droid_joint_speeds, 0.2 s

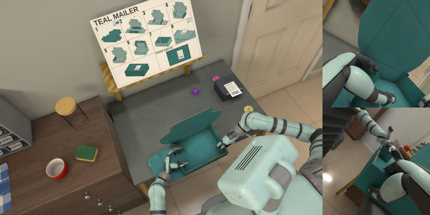R joints 36 53 -36 116 110 -69 -28, 392 -99 787, -1 24 -97, -5 97 24, 4, tips 14 35 101, 18 50 105, 4 53 103. L joints 0 25 -12 114 113 -35 10, 423 104 821, 6 -100 -8, -99 -5 -13, 57, tips 16 -4 105, 18 -71 105, 2 -77 105. Torso joints 178. Base. Camera 41 224 1876, 54 -10 -84, -35 -93 -12

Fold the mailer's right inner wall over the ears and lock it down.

[0.00, 0.00, 0.00, 0.00, 0.00, 0.00, 0.00, 1.00, 0.000, 0.000, 0.000, 0.000, 0.000, 0.000, 0.000, 0.000, 0.000, 0.03, -0.02, -0.06, 0.02, -0.11, 0.07, 0.04, 0.75, 0.019, -0.113, -0.021, 0.000, 0.067, -0.010, 0.001, 0.045, -0.005, 0.000, 0.000, 0.000, 0.00]
